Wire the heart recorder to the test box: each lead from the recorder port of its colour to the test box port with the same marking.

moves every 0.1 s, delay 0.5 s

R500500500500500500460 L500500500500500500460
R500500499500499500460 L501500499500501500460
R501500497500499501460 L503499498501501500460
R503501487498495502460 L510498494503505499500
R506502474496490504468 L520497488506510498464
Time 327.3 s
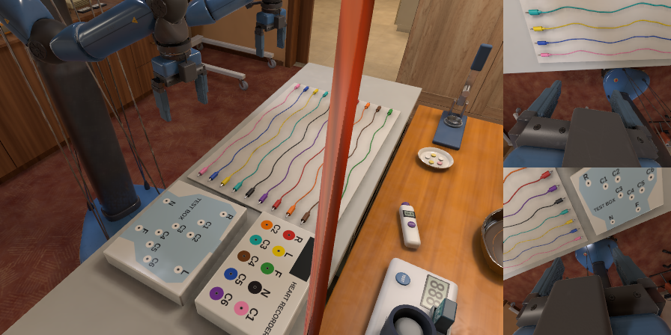C541 R464601419500600500429500429094e391567438 L519614536500600500429500429094e443580530

R507503461496485507500 L529494480510514497500
R507503452495481509500 L536491473513518496500
R504502448495479510500 L538488468513521496500
R500500449496479511500 L537486465513521496500
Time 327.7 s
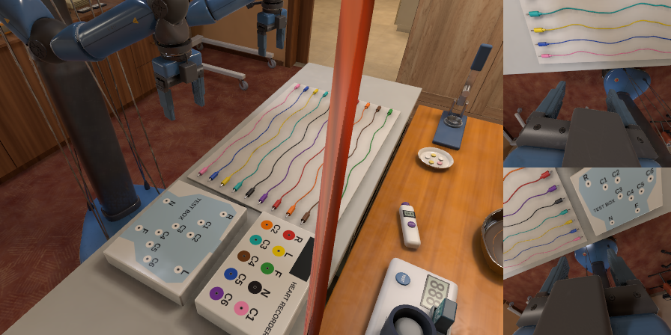C541 R465601415498600498434497425054e392566437 L522614534501600503425503434057e445580530

R495497451497479512500 L534484463513520496500
R491495453498478512500 L530482461513520496500
R490494459499480511500 L525482463512518496500
R491494467500484510500 L520484468510515496500
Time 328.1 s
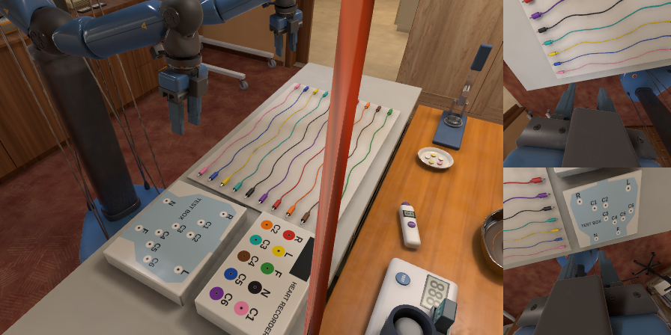C541 R468602394485598489459484410042e401556430 L538609522510597520410517459043e455575523

R493495478500489507500 L513488477507511497500
R497497489499494503500 L506494488
R499499497499498501500 L502498497501502499500
R499499500
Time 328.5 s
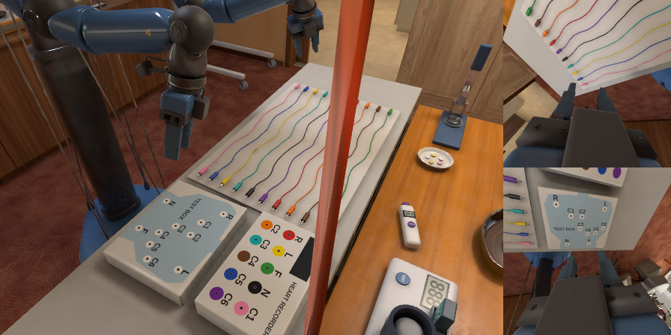C541 R464601375473594481492478403042e407545421 L551602505523591534404527490043e464569512

R499499501500500500500
hold
hold
B501503501
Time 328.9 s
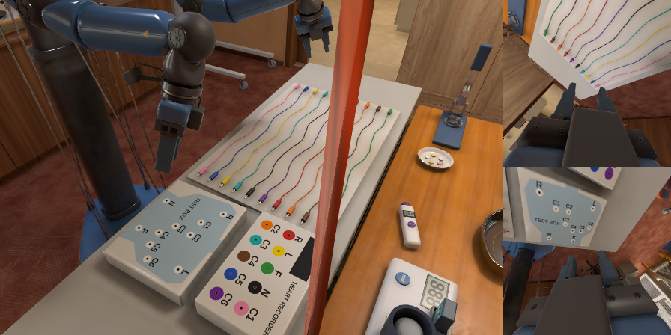C541 R463600370469593478501477403042e409540418 L553600500528589537405530499043e465567508

B503512506
L501500501 B506523511
R504499503 L504502503499500501500 B509535516
B512544521
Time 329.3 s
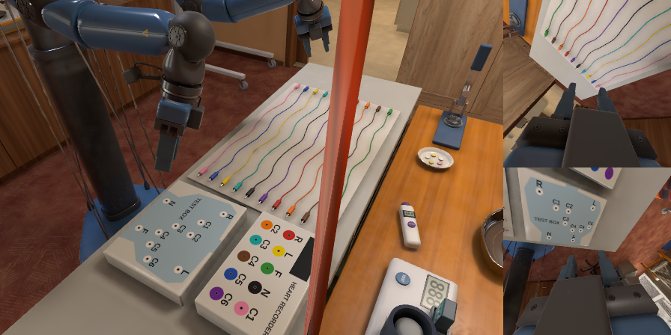C541 R463600370469593478501477403042e409541418 L553600500528589537405530499043e465567508

B513552525
B514558527
B515561528
B515562529
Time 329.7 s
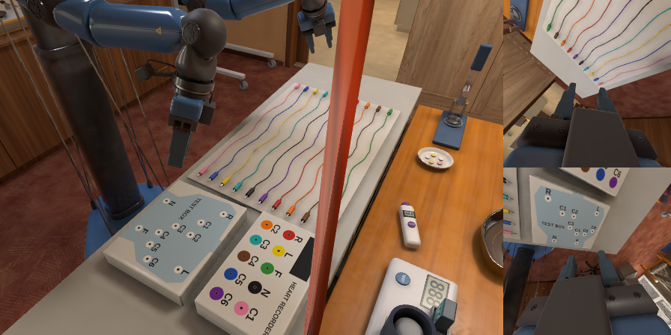C541 R477600379471593478504478403042e419541424 L562599513526589538405530496043e473567516

B515560529
B514557528
B513553526
B511546522
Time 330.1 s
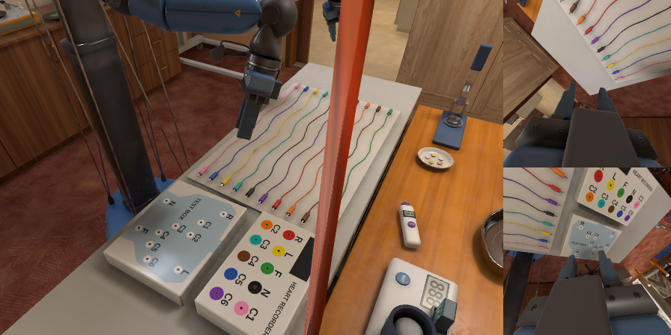C541 R507600401472593475512478403042e448540443 L583600541523589539405529488043e494567539

B509537518
B507527513
B505516508
hold
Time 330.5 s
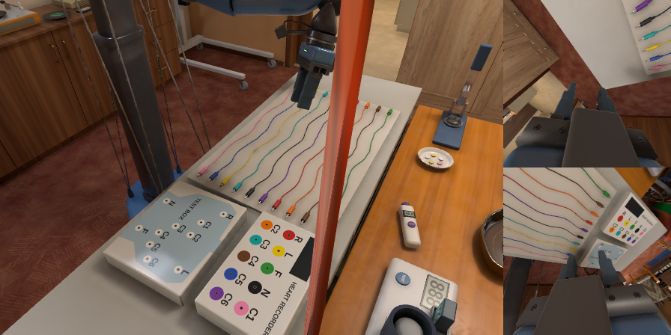C541 R541600431474593472521477405042e476540464 L603600577519589541407529479043e513567564

hold
hold
hold
hold
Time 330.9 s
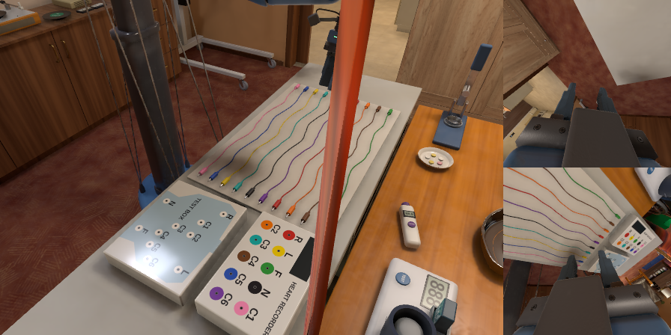C541 R553599444475592471524477406042e489540476 L610600592517589541407529476043e522567577

hold
R501500502 B500500500
R500504500e500504500 L500504500e500504500
R498510498e500510500 L498508498e500510500
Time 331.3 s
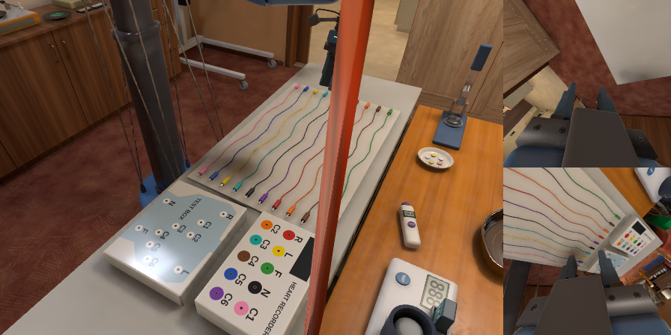C541 R551600441476593472524478405042e488540476 L608599589518589542407530476043e522567577

R498516498e500516500 L498514498e500517500
R500521499e500520500 L499520499e500520500
R501525501e501520500 L501526501e499522500
R501524501e500520500 L501526501e499521500
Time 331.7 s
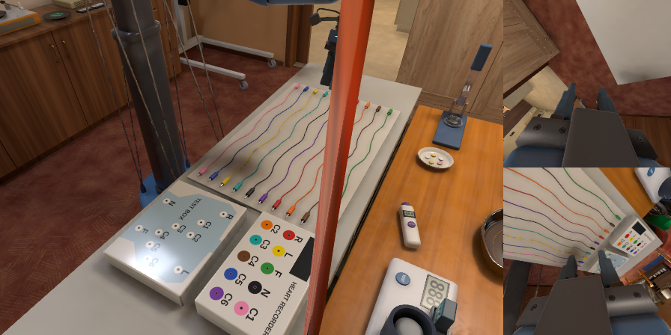C541 R552601442475593472524477406042e488541476 L609601591518589542407529476043e522567577

R500521501e500520500 L500522501e500520500
R499519500e500519500 L500519500e500520500
R499518500e500520500 L499517500e500520500
R499518499e500520500 L499518499e500520500
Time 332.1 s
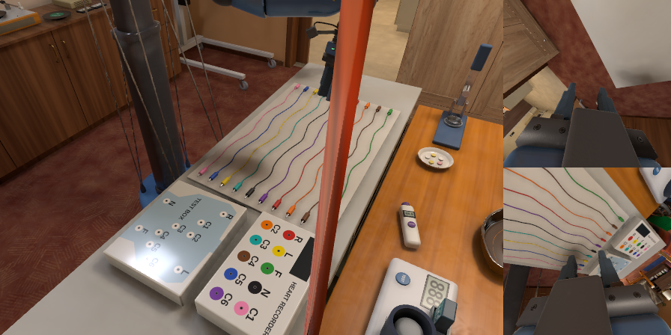C541 R552611442475593472524478406042e488549475 L609611590518589542407530476043e521576577

R500519500e500520500 L500519500e500520500
R500520500e500520500 L500520500e500520500
R500520501e500520500 L500520501e500520500
R500519500e500520500 L500519500e500520500
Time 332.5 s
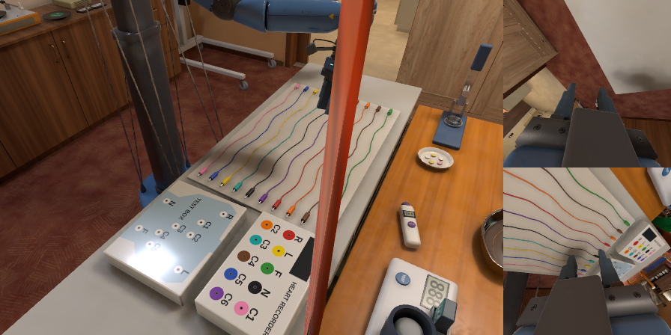C541 R552620442475593472524477406042e488558476 L609620590518589542407530476043e521585577

R500520500e500520500 L500520500e500520500
R499519500e500520500 L499519500e500520500
R499518500e500520500 L499518500e500520500
R500517500e500520500 L500517500e501520500
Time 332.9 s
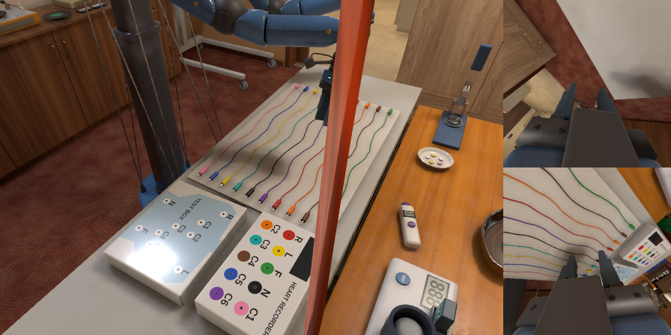C541 R552628442475593472524477406042e488567476 L609628590518589542407530476043e521593577

R500514500e500521500 L500513500e502519500
R500507500e500513500 L500507500e501512500
hold
hold
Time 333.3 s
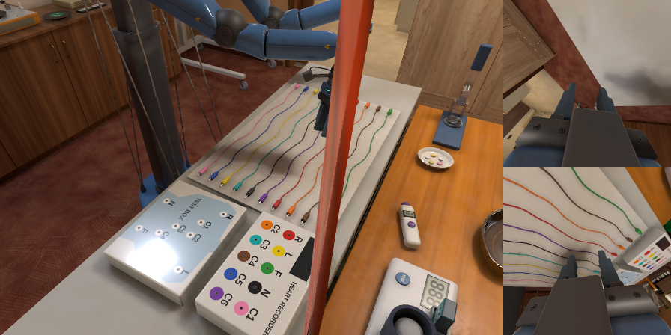C541 R552637442475593472524478406042e488576476 L609637590518589542407530476043e521602577

hold
hold
hold
R498502498499499501500 L500502497501501500500
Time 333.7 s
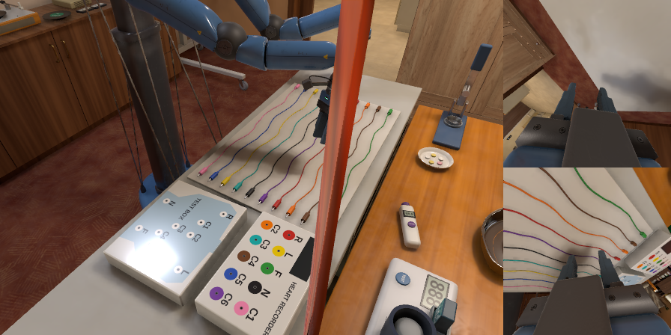C541 R552640442475593472524477406042e488581476 L609640590518589542407530476043e522608577

R495504493499497502500 L499503492502503501500
R486509482497492505500 L496506479506508503500
R477514471494486508500 L494510464511513505500
R468518464492482512500 L491513453515517506500
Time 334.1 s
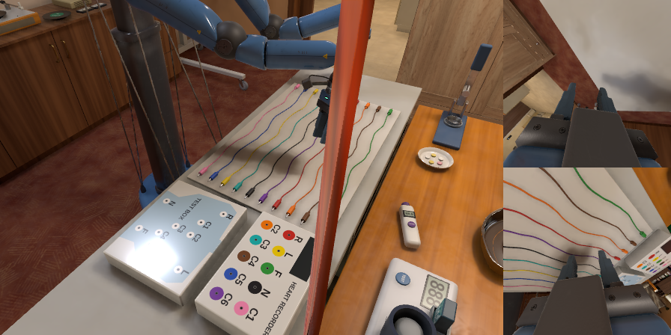C541 R552640442475593471524477406042e488581476 L609640590518589542407530477043e522607577

R463517460492480515500 L489514447516520506500
R460515461492481517500 L487513446517521506500
R459512464492481518500 L485511448518521505500
R458508468493482520500 L483509449517521504500
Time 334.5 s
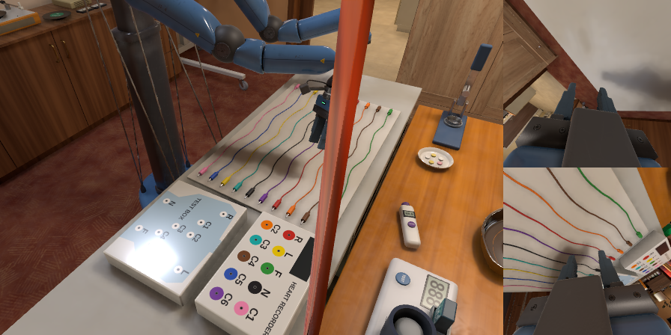C541 R544645433472588461541475412042e485586474 L607644578520585550404526494043e520608572

R459505472494484521500 L482508451517521504500
R463503476495487519500 L483506456515519503500
R468501481496489516500 L485505463513516502500
R480500489497493511500 L490503478508510501500
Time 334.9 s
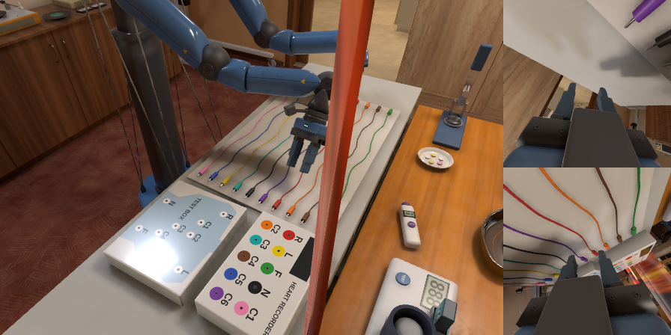C541 R526651416464574443570481432042e473599473 L601650555531571563406514531043e514609559

R491500496498497506500 L495501490503504501500
R498499499499499502500 L499501497
L500501500500500500500
hold
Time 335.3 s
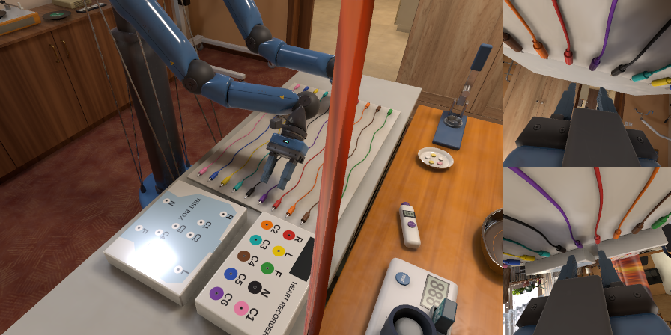C541 R512653407459561432584496446042e462608474 L595652538545559567416502555043e508609550

hold
hold
hold
hold
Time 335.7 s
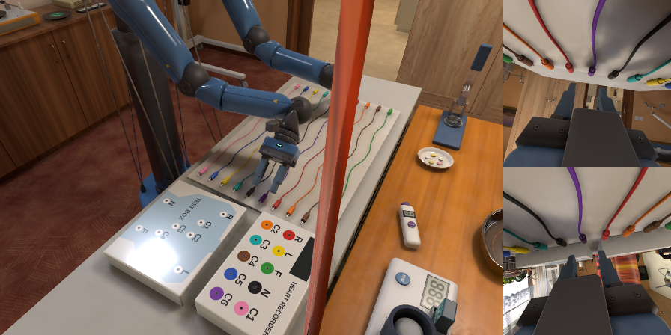C541 R510653405458557430586500449042e460610474 L593653535547558567418500558043e507609549

R499503501500500500488 L500503501500500500488
R499506501 L500506501
R499511500 L499511502500501500500
R499515500 L499515502
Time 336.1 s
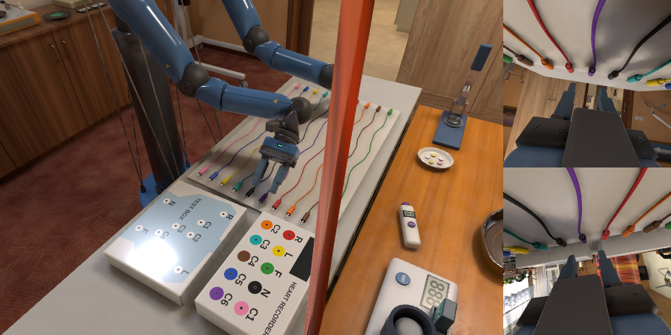C541 R510653405458557430586500449042e460609474 L593652535547558567418500558043e507609549

R499516500 L499517502
R499515500 L500515501
R500511500 L500511500
R500506500 L500506500
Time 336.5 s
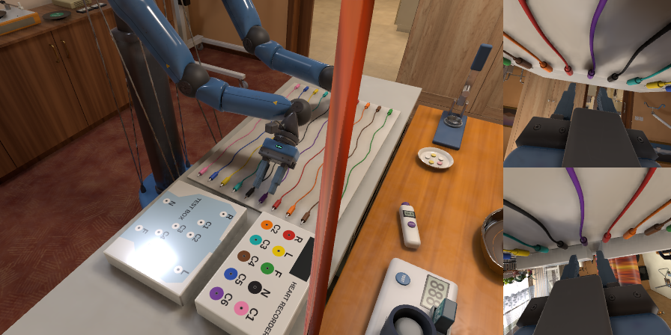C541 R510656405458557430586500449030e460609474 L593656536548557567419500558034e506609549

hold
R500506500
hold
hold
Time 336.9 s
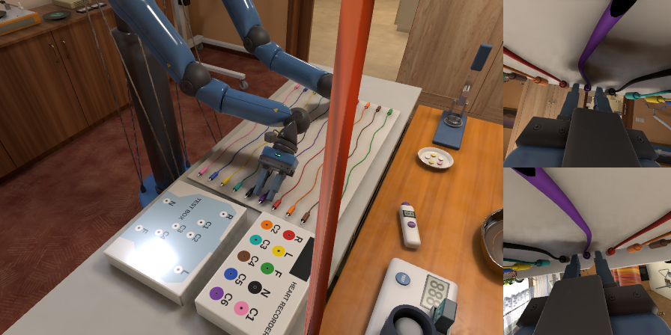C541 R510661405458557429586500449030e462608474 L593661536548557567419500558031e507608549

R500503500 L500503500
R499501500501500500470 L500501500499500501470
hold
R500501499
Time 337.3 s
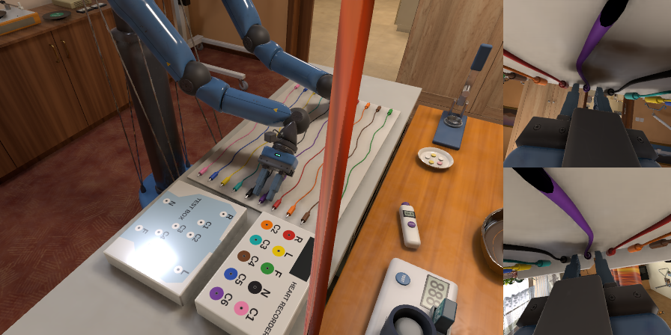C541 R510661406458557429586500449030e462608474 L593661536548557567419500558031e507608549

hold
hold
hold
hold
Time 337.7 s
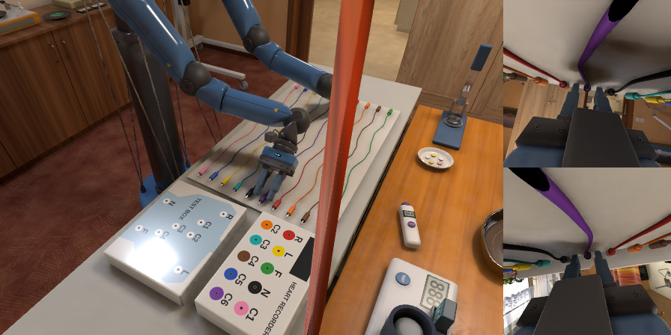C541 R510661406458557429586500449030e461609474 L593661536548557566419500559030e507609549

hold
R500499501 L499499500
R501495502 L499496499
R503485505 L497486495
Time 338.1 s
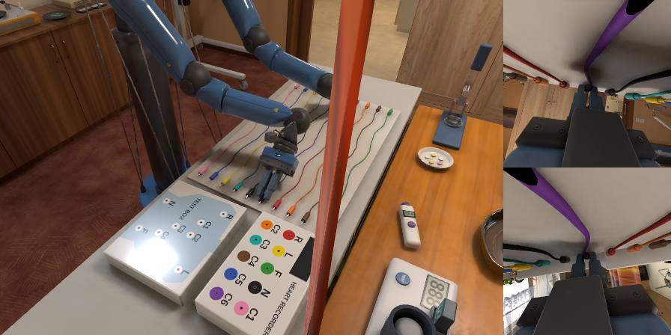C541 R510661406458557430586500449012e462609474 L593661536548557566419500559012e507609549

R504476508500500499500 L495476491
R505472510499502496500 L495473485498500499500
R505472509498504493500 L497476479495500499500
R504479507498507487500 L502486471490500500500
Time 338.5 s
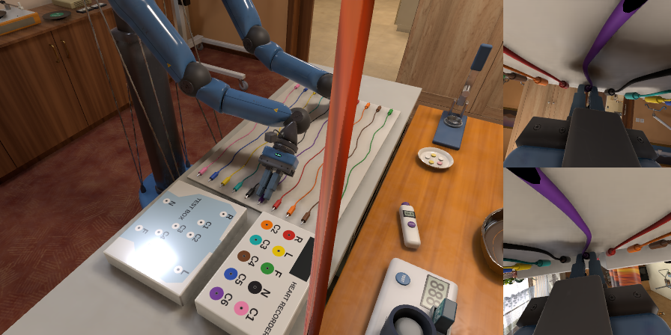C541 R510659406458557430586500449012e461609474 L593660536548558566419500558012e507609549

R503486505497510482500 L507495465486500500500
R502490503496513479500 L508500461484501500500
R501491503496513478500 L507501458483501500500
R500491504497513478500 L506500457482500500500
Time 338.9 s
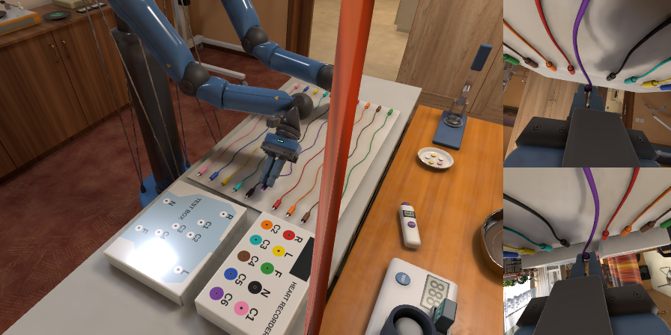C541 R512649410459559430584494446012e460610476 L591650529548560564419503559012e506609547

R500490505497514477500 L504498457481499500500
R500489505497514477500 L502497456481498501500
R500488505498514478500 L501495456481498502500
R500487505499514478500 L500492455481498502500
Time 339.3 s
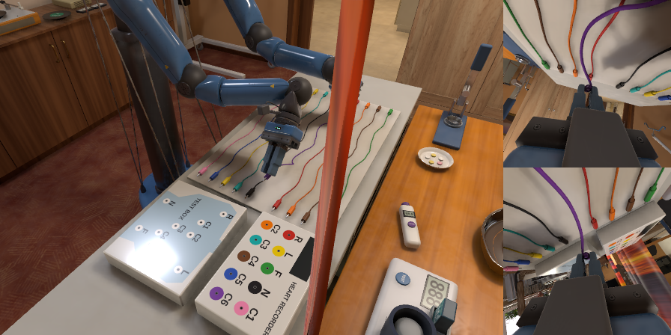C541 R513644412467567433568467434012e457612477 L594649512549573548419516557012e510603541

R500487505499514478500 L499490454481497503500
R499486505500514478500 L497488454481497503500
R498486506500515478500 L495486454481497504500
R498485507500515478500 L494483454481496505500
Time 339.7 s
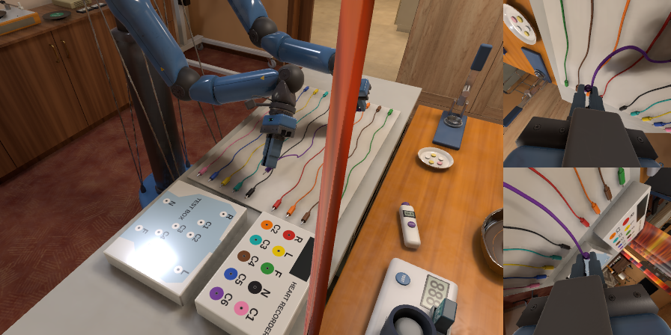C541 R513639414478574436537446424012e453614477 L595648493546584527417530548012e514596535

R498483507501514478500 L494481454481495505500
R497483508502514478500 L492479455481495506500
R496483508503515478500 L490476455481495507500
R496482508503514478500 L489474456481494507500
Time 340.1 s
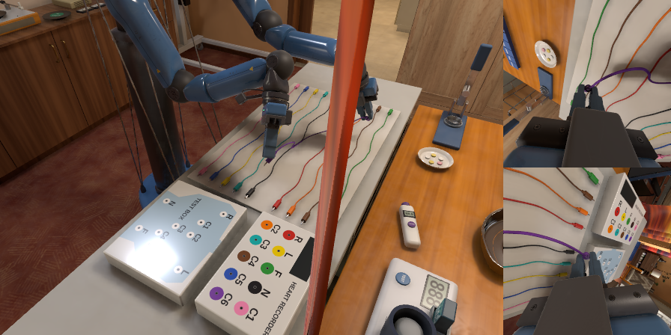C541 R513633416491579439499439421012e449616478 L594643472541591504414538534012e517589530

R495481509503514478500 L489472456482494508500
R494480509504514478500 L488469457482494509500
R493480510505514478500 L487466458481494510500
R493479511506514478500 L486464459481494511500
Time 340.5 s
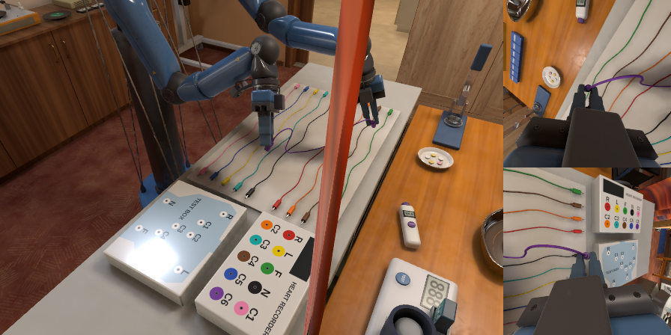C541 R512625420505581442462448424012e445618479 L591634452533592481408536516012e519580524

R492479511506513479500 L486462461483494511500
R492480510506511481500 L487465466485494510500
R493484509505509484500 L489471473487495509500
R496490505503506490500 L494482484492497506500
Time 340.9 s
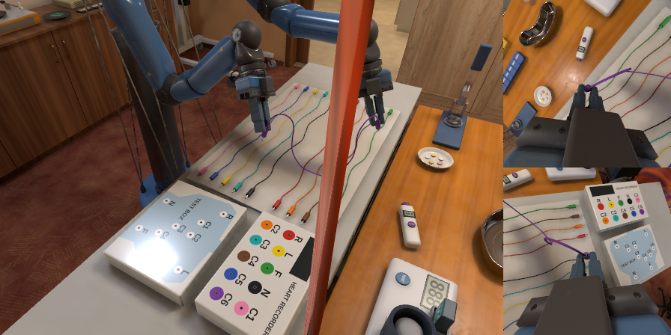C541 R509617424521580444432471433012e440620480 L585620433524587458403525498012e521570520

R499495502501503496500 L498491493496499502500
hold
L500500500
L500499500500500500500
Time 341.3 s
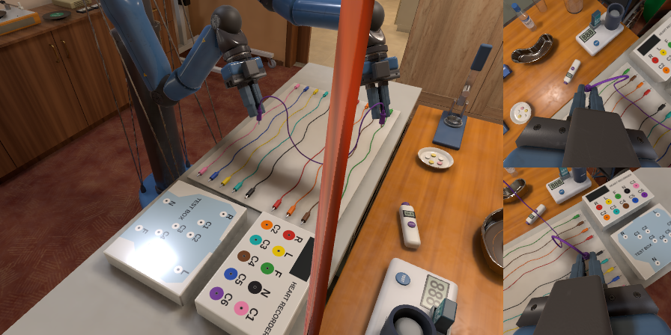C541 R506608428534577446417499445012e436622482 L580605418516579440401508485012e521561516

L499499500
hold
hold
B500499499
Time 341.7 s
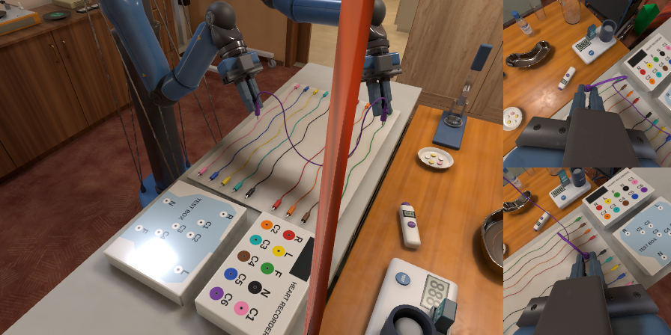C541 R506607429535576446415502447012e436622482 L579603416515577438402505483012e521561516

B500494497
B501485493
B502476489
R497501496501500499500 B502467484
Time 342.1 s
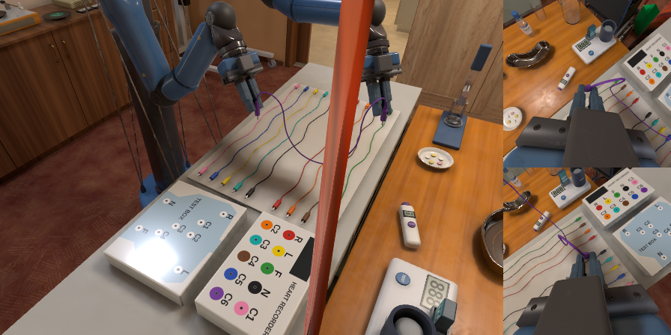C541 R506607429535576446415502447012e436622482 L579603416515577438402505483012e521560515

B502459480
B502452477
B503447475
B503444474
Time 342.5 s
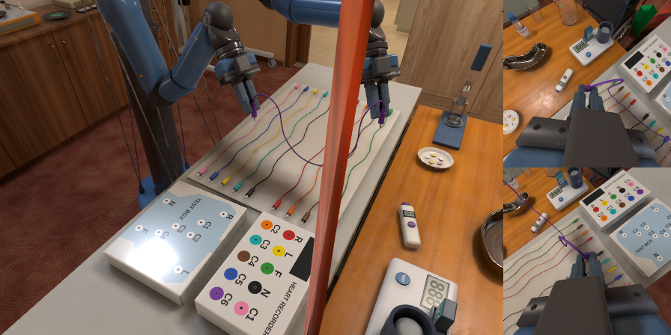C541 R501607423534576445414502449012e432622476 L574603409513577437401505485012e518561508

B502441472
B502440471
B502440471
B503442471
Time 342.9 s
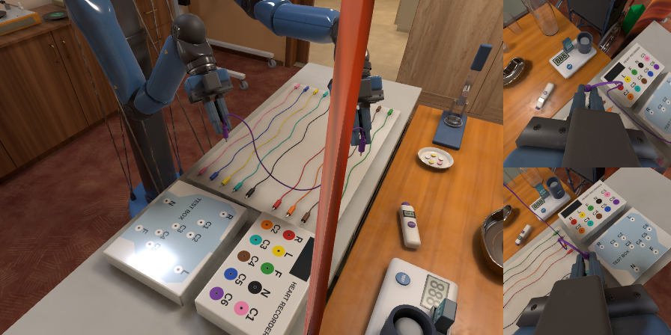C541 R479607396530576443410503456012e417622458 L550603375508577437400505493012e505560484

B502444472
B502448475
B502454478
B502461481
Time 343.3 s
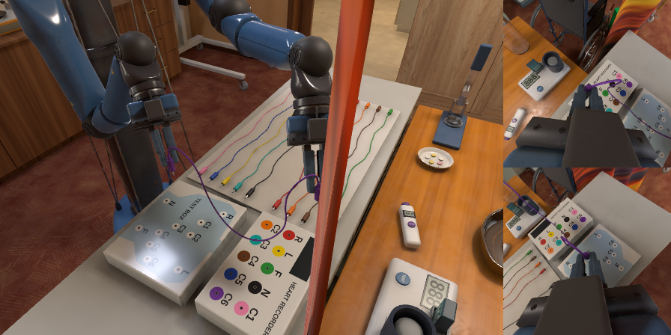C541 R451607368525576441407503464012e396622436 L521603341503577436400505502012e486560454

B502468484
B502477489
B501486493
hold
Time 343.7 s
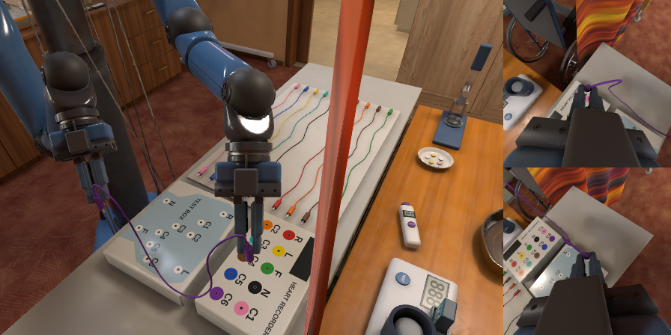C541 R427607347521577439404503471012e375622418 L494603315498577436401506510012e466560429

hold
hold
hold
hold
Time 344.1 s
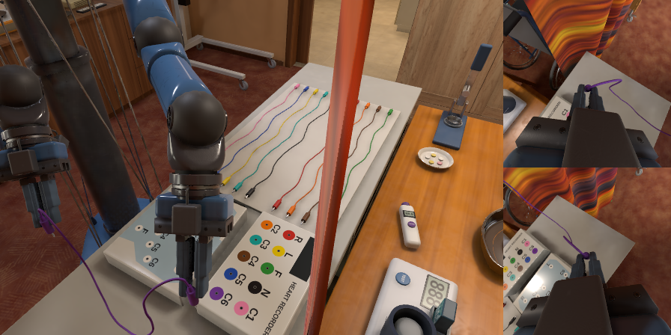C541 R416607338519577438403503474012e365622410 L482603305496577436401506513012e457560418

hold
hold
hold
hold
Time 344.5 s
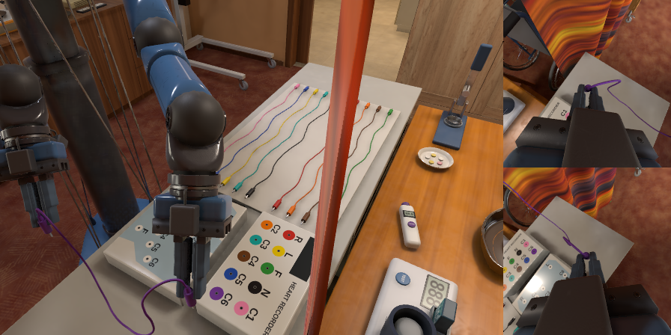C541 R417607340519576438403503474012e365622410 L484603306496577436401505513012e457560418

hold
R502501500 L499502501
R505505498501500500500 L496506503501500500500
R515515494502500501500 L490518509503501501500
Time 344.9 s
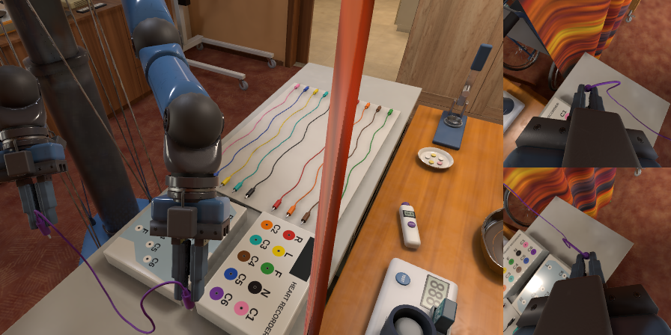C541 R417607339519576438403503474012e365622410 L483603305496577436401505513012e457560418

R526525493504501503500 L486529515504502502500
R533531496505501503500 L486535522504502503500
R535532503504500502500 L490535527505501503500
R532525515503500501500 L500527530504501502500
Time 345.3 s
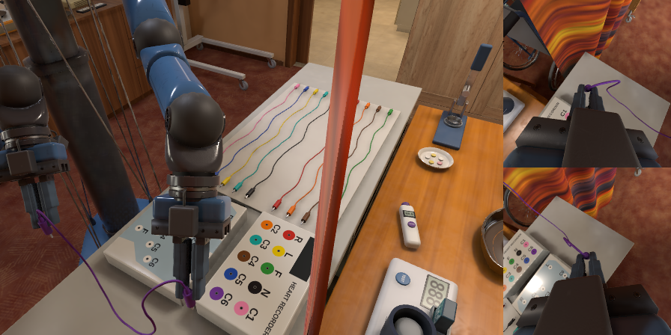C541 R419609338519577439403503474012e365622410 L482605307496578437401505513012e456562418

R527517527 L511517532
R523511534 L516512533
R520510535 L517510533
R516513529 L514513527
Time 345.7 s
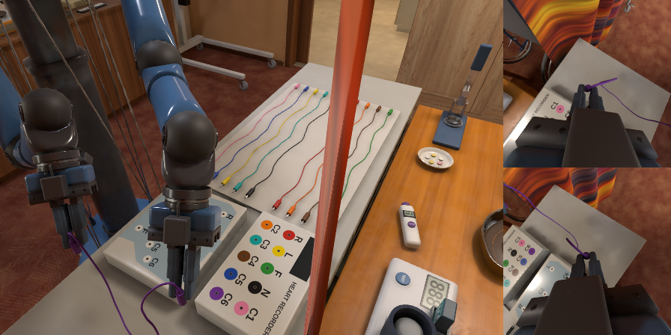C541 R431621337515581444403500475012e370620409 L477619315492581442401501515012e454578424

R511517520 L509517519
R505519510500500500500 L505519509
R501519503 L501519502
R500513501 L500512500
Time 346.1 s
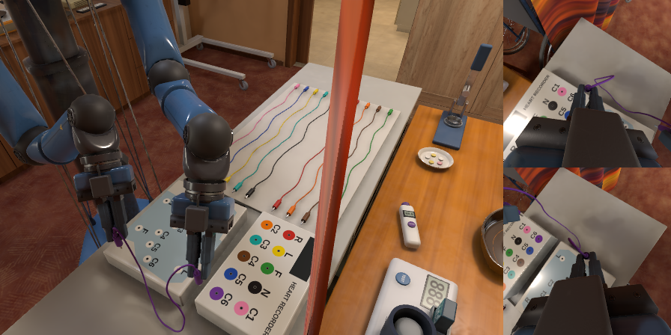C541 R443628352514582444403500476012e372620414 L484626331491582443401500516012e455591434

R500505500 L499505500
R500501500 L500501501
hold
hold
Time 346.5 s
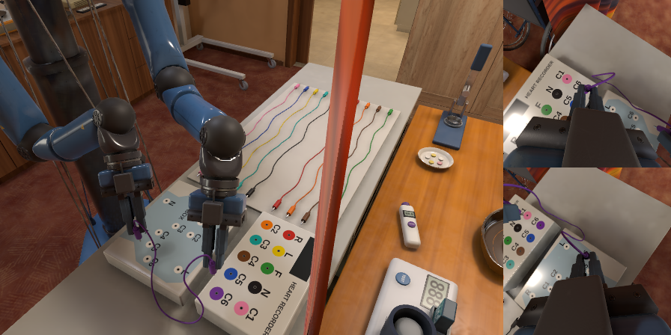C541 R445636356514582444403500476012e370622417 L486634335491582443401500516012e456596439

hold
hold
hold
hold
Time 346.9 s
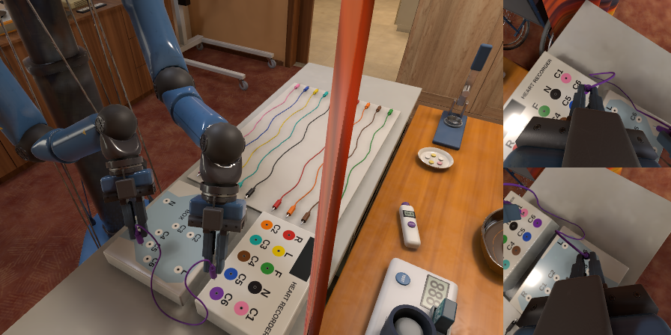C541 R445637356514582444403500476012e370622417 L486635335491582443401500516012e455596439

L499499500
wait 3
R500502500 L500502499
R500505500 L500506499
R500510501 L499511498
R500516501 L499516498
R500519500 L500518499
R499518500 L500518500
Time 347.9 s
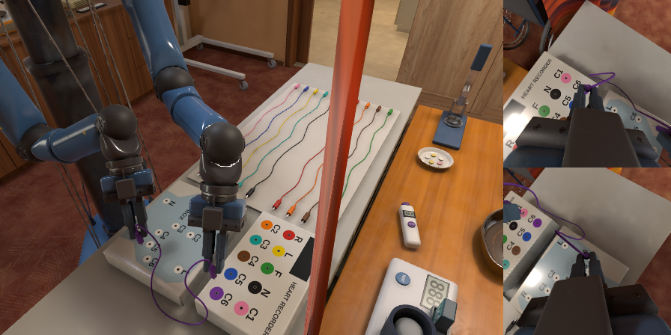C541 R445637356514582444403500476012e370622417 L485635334491582443401500516012e455596439

R499514500 L500515500
R500511500 L500511500
R500510500 L500509500
R500508501 L500508500
